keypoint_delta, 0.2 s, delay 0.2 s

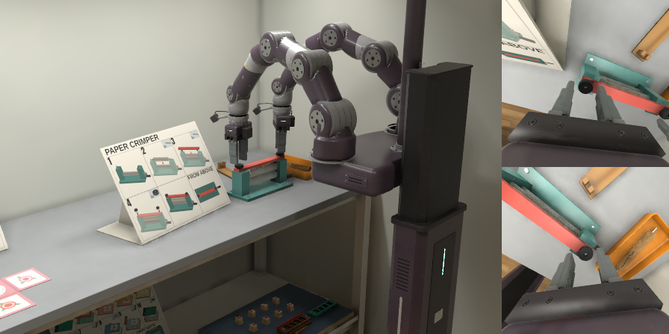R 106 638 2279, -2 100 0, -9 0 100, 42. L -41 636 2129, 0 100 2, 55 -1 83, 42. Base. Camera 777, 0 30 95, 100 0 0

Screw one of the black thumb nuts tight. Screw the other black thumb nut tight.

R521465489463505510464486545 L510454475482489552464501521 B500500500
